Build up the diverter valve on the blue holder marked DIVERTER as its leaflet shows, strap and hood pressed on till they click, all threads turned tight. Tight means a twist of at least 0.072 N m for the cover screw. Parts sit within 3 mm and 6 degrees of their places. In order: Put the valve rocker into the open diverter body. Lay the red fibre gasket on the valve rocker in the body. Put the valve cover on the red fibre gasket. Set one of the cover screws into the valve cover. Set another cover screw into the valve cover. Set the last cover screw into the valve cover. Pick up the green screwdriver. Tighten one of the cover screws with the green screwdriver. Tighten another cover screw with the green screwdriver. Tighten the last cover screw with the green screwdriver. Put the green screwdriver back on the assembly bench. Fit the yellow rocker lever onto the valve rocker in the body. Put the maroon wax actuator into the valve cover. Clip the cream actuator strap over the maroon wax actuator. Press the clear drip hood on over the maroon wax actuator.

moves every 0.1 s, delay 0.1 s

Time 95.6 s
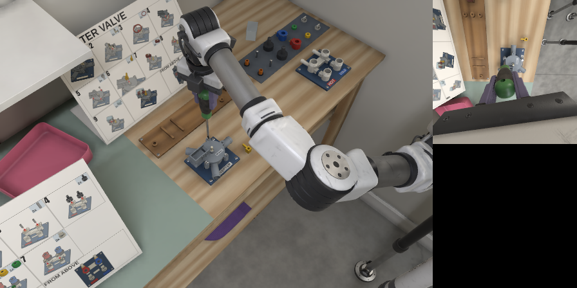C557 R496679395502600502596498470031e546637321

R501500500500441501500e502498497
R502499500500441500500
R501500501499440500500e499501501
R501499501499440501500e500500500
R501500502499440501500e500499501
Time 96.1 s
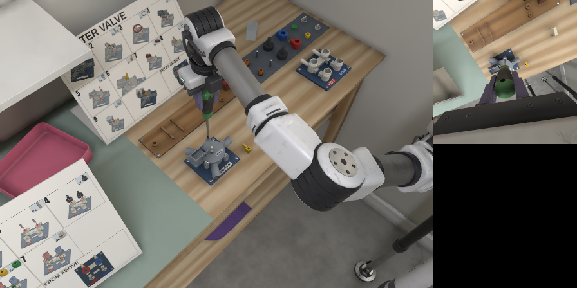C557 R497679395499600502571499570031e547636320

R501500501500440500500e499500502
R501500501500440500500
R500500501499440500500e501496504
R500499501499440501500e497503504
R499500501499440501500
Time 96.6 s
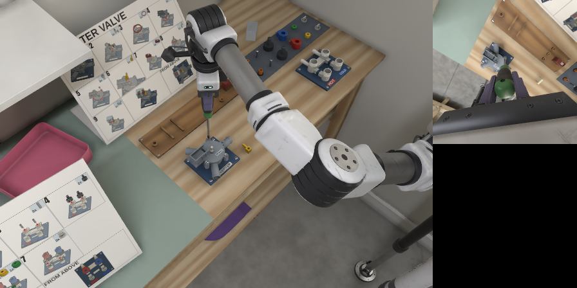C557 R497679395499600499471500596031e546635322

R499500501499444500500e500496505
R500499501500464500500
R500500501500486500500
R500500500
hold
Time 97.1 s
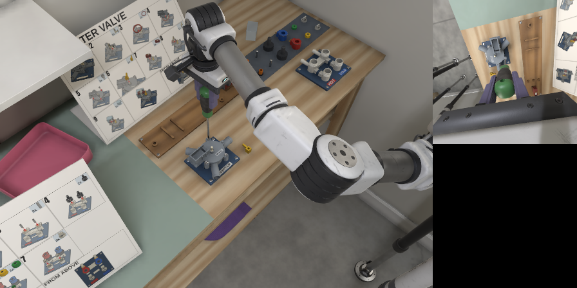C557 R497679396500600498426501568031e546634323

hold
R500502500
R500505500
R500506500
R501505499500504500500
R501505499500523499500
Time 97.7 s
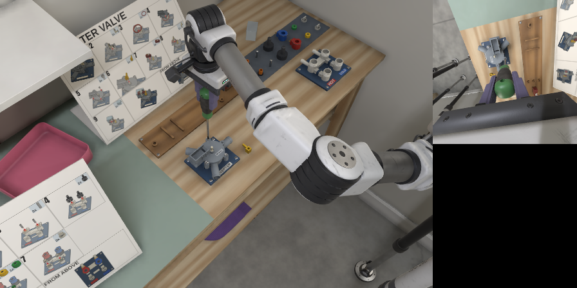C557 R497680396499600498428500569031e546635322

R501505499500545499500
R501505499500558499500
R500505498500561499500
R500505498500561498500
R499505498500560498500
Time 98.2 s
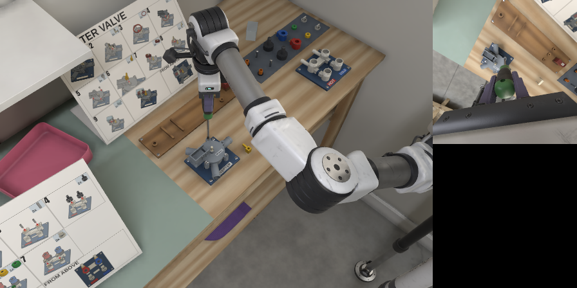C557 R497680395498600501514500599031e544641320

R499505498500560499500
R499505499500561499500
R499505499500561499500
R498505499500560499500e499504500
R498505499500560499500e499502501
